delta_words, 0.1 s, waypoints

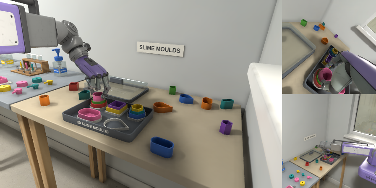R -146 233 579, 0 100 2, 92 1 -40, 36, tips 16 19 122, 24 70 124, 7 71 123, -8 29 70, -17 31 62. Base. Camera 293, 1 37 93, 100 -3 0

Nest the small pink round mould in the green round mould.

R left 1 down 11 open 3t500499500i499501500m500501500r500499499l500500499
